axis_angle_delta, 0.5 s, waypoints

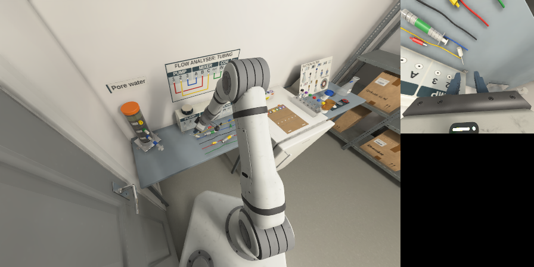R 548 321 118, 12 43 -89, -98 19 -4, 32. Camera -3 167 802, 60 14 -79, 23 -97 0

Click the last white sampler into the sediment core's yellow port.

position: 2.2 -2.3 -4.6; rotation: 0.58 0.32 0.75 5.3
